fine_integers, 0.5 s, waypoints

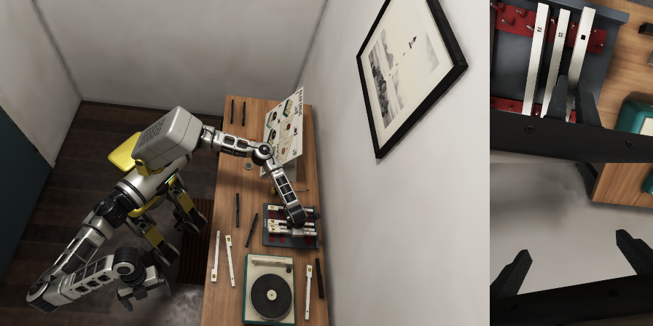R 357 -343 315, 40 -15 -91, 53 85 9, 110. L 626 254 72, 22 14 -97, 55 -83 1, 11. Base. Camera 581 -343 1404, -23 47 -85, 80 59 11
35744,-34272,31511,7696,25922,-495,11000,62646,25409,7233,-29169,-8801,-3890,1138,0,0,0

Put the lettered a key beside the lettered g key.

35809,-34192,31537,7698,25930,-520,11000,62656,25324,5067,-29167,-8793,-3884,39,0,-1,-2
